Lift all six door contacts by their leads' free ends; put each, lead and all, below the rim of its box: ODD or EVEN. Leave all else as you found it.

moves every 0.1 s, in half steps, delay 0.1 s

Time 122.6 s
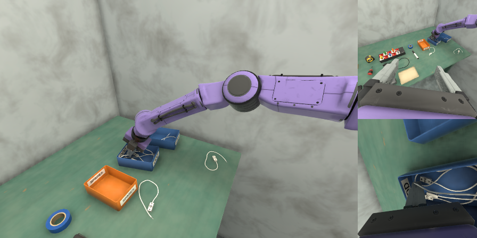C531 R448629394456587523583549473000e543544359 L509536237447552567583519552094e593508137

hold
hold
hold
hold
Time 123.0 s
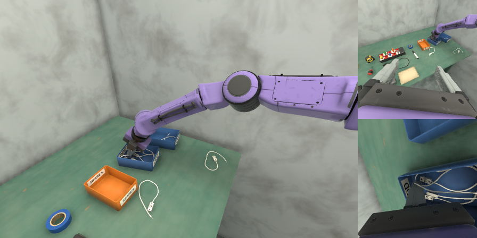C531 R448629394456587523583549473000e543544359 L509536237447552567583519552094e593508137

hold
hold
hold
hold
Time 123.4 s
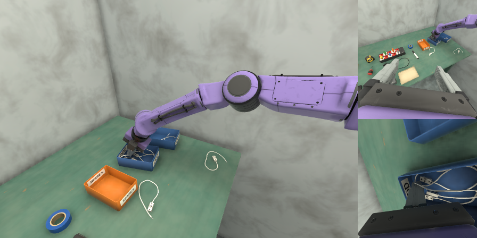C531 R448629394456587523583549473000e543544359 L509536237447552567583519552094e593508137

hold
hold
hold
hold
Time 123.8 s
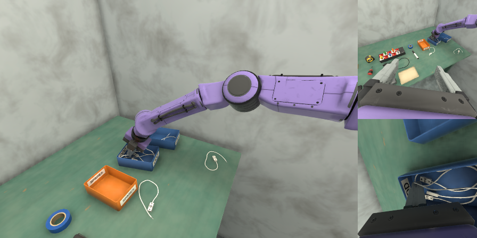C531 R448629394456587523583549473000e543544359 L509536237447552567583519552094e593508137

hold
hold
hold
hold
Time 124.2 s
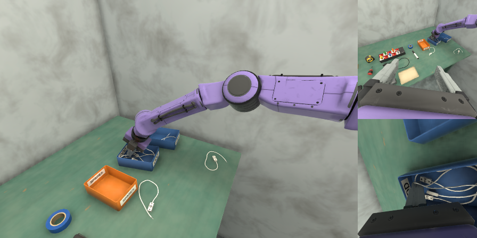C531 R448629394456587523583549473000e543544359 L509536237447552567583519552094e593508137

hold
hold
hold
hold
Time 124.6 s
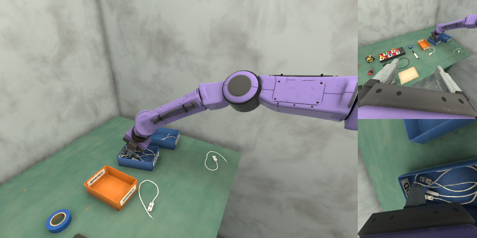C531 R448629394456587523583549473000e543544359 L509536237447552567583519552094e593508137

hold
hold
hold
hold
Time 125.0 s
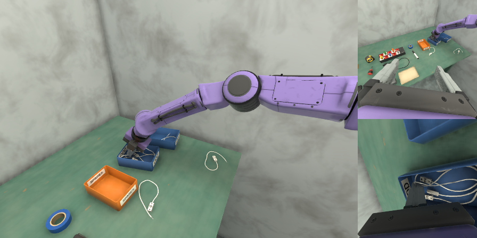C531 R448629394456587523583549473000e543544359 L509536237447552567583519552094e593508137

hold
hold
hold
hold
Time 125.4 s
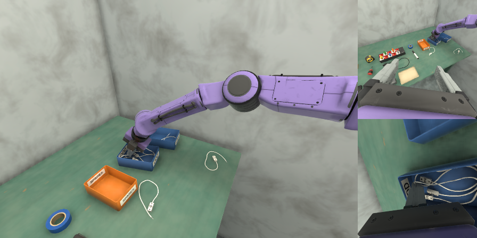C531 R448629394456587523583549473000e543544359 L509536237447552567583519552094e593508137

hold
hold
hold
hold
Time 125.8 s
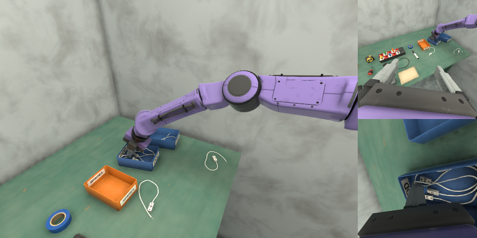C531 R448629394456587523583549473000e543544359 L509536237447552567583519552094e593508137

hold
hold
hold
hold
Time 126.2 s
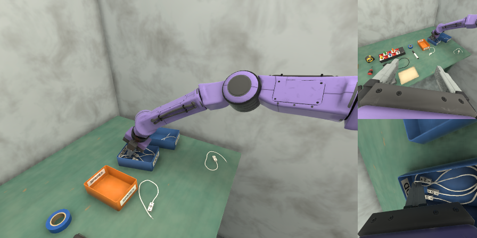C531 R448629394456587523583549473000e543544359 L509536237447552567583519552094e593508137

R500502500500500500516
hold
hold
hold
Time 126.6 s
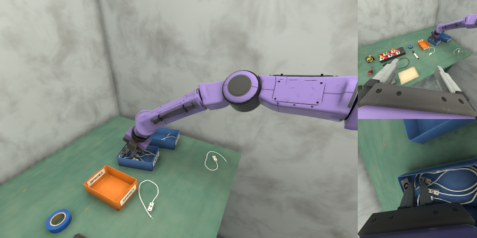C531 R448629394456587523583549473016e543544359 L509536237447552567583519552094e593508137

hold
hold
hold
R506494498
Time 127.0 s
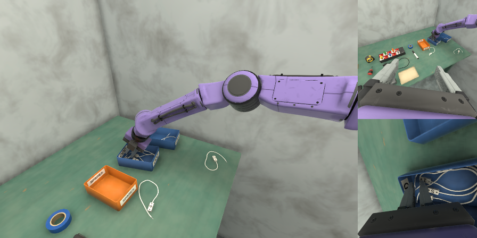C531 R448629394456587523583549473016e543544359 L509536237447552567583519552094e593508137

R513484494500502500500
R526462487498506501500e529438539 Le501498502
R535446482493512501500
R535434477487520500500
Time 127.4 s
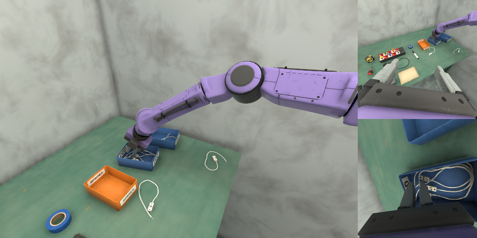C531 R450625393456587524582549472016e545539362 L509536237447552567583519552094e593508137

R532432476482528499500
R527444476479534499500
R521460478477536500500
R518474481477536500500
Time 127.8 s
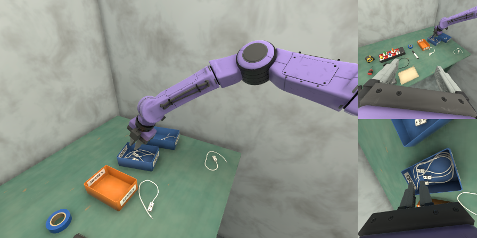C531 R456614389460589521576546453016e551528369 L509536237447552567583519552094e593508137

R516480482477536500500
R516480482477536500500
R516480482479536499500
R513482484482532499500
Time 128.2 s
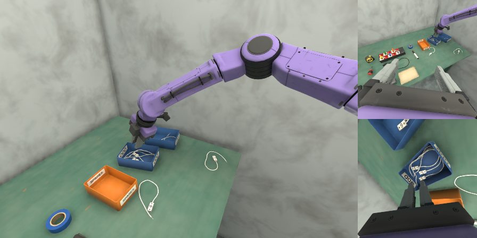C531 R459610386463591517563538432016e554524370 L509536237447552567583519552094e593508137

R510488487486524498500
R505494493492514499500
hold
hold
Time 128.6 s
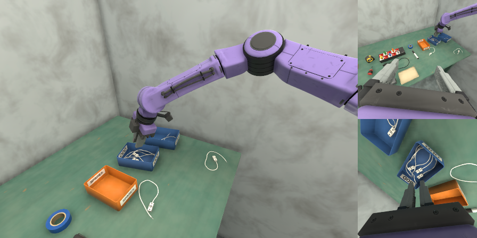C531 R460607383466593515553532421016e555522371 L509536237447552567583519552094e593508137

hold
R501502492498506501500
R506502482495514504500
R511504468491524505500e508488504
R514504460487534506500e508486504
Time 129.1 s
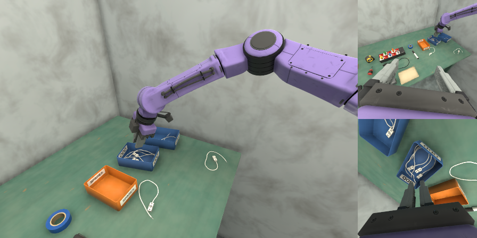C531 R461607382466593515550532419016e555521370 L509536237447552567583519552094e593508137

R515504455484540505500
R514504450483542508500
R514506450483542508500
R515504449483540508500
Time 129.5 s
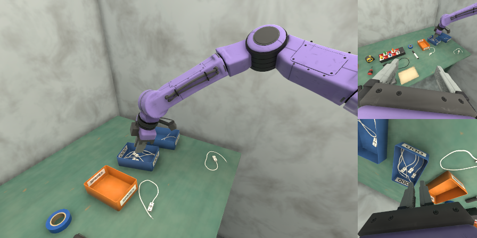C531 R463608375466593515530526408016e556519370 L509536237447552567583519552094e593508137

R514504450482540507500
R514504450482540507500
R513504449482542507500
R514504450482542507500e496476485
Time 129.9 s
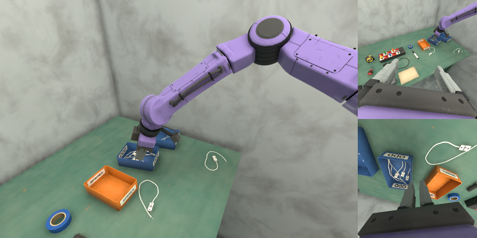C531 R465608366465592514505517401016e556514368 L509536237447552567583519552094e593508137

R513502449482542507500
R514504450482540507500
R511504450482540507500
R511506450482540507500
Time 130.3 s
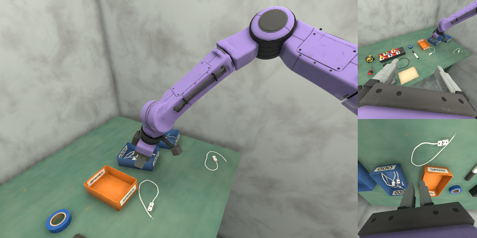C531 R468608358464592513482507402016e554509365 L509536237447552567583519552094e593507137

R511510447482542507500
R513520446481542505500e482480465
R515534442481542505500e475488459
R514548440482540507500e467494449
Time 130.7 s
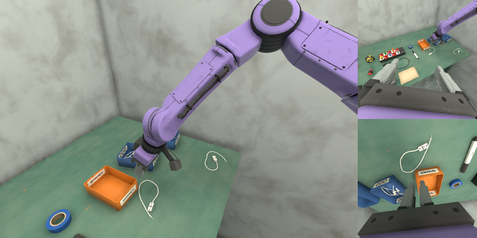C531 R470610348464592512455494411016e551505358 L509536237447552567583519552094e593507137

R515560439484538505500
R515564442484536505500
R511554453487528503500
R508538468490518503500
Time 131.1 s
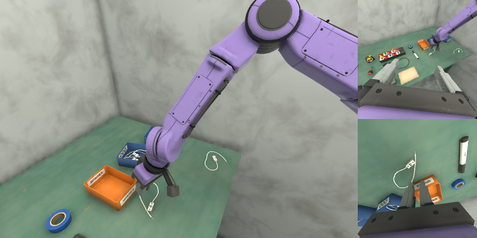C531 R472619338464592512436484425016e544505348 L509536237447552567583519552094e593508137

R505520483494510502500
R503510495
hold
hold
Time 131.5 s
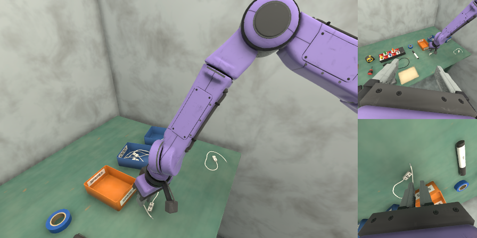C531 R473624334463592511430480432016e541506342 L509536237447552567583519552094e593508137

hold
R503506495501500494500
R511510488497500487500
R521518478493500475500
R527524470488502466500
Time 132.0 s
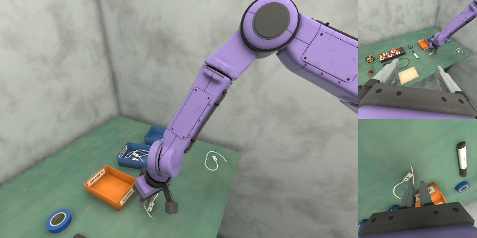C531 R474624333466593511429482432016e541507343 L509536237447552567583519552094e593508137

R534530465486502460500
R532532466486502460500
R524536476488500466500
R512536486491500473500
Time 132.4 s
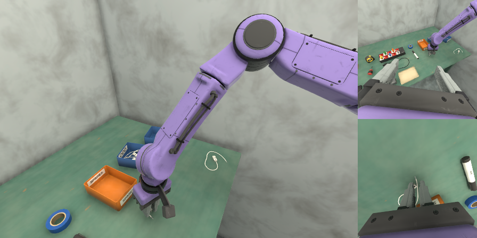C531 R479629328487599504426493434016e540515349 L509536237447552567583519552094e593508137

R500530500495500484500
R491520508
R486510514
R486504514500500500500
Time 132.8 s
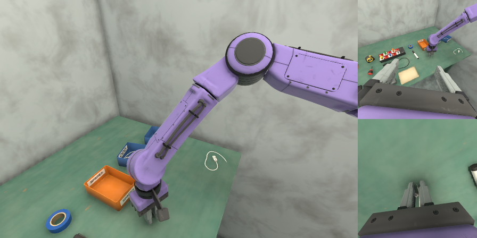C531 R480634327500600500425500434016e538522349 L509536237447552567583519552094e593508137

R489506512
R492510506
R495510504
hold
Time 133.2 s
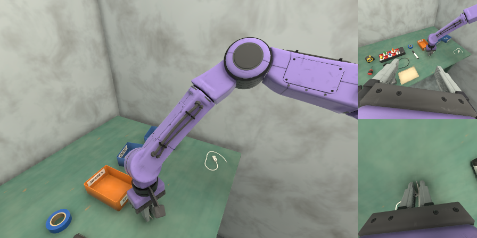C531 R478634329500600500425500434016e537524349 L509536237447552567583519552094e593508137

hold
hold
R498504501500500500497
R498504501500500500497
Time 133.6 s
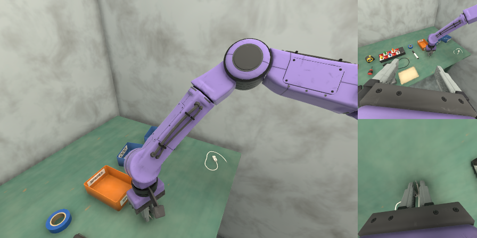C531 R478635329500600500425500434016e537525348 L509536237447552567583519552094e593508137

R497504500500500500497
hold
R499504498500500500497
hold
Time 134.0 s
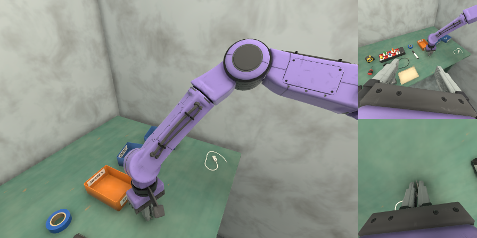C531 R478635329500600500425500434005e537525348 L509536237447552567583519552094e593508137

R500504500500500500497
hold
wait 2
R500496500500506503500
R500486500501514507500
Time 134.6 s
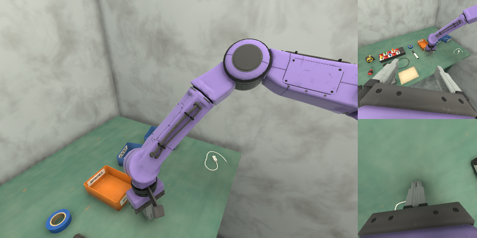C531 R478635329500600500425500434001e537525348 L509536237447552567583519552094e593508137

R497468500502526512500e512462508
R497454500503534513500
R497446500503540516500
R496444501501540517500
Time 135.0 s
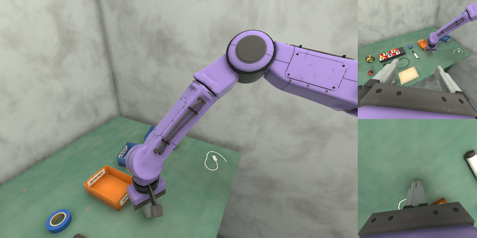C531 R477630329495600501417496444001e539520349 L509536237447552567583519552094e593508137

R496444501499540518500
R494444502499540518500
R494442502499542518500e524436486
R495442504498542520500e526438484
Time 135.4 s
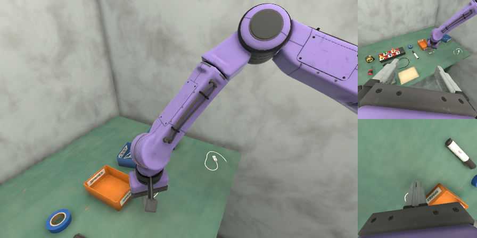C531 R477620329484599504407486465001e542508347 L509536237447552567583519552094e593508137

R494438505495540519500e529438482
R493438508495540519500e530436473
R493434511495540519500e532436469
R495434509496540521500e534438465
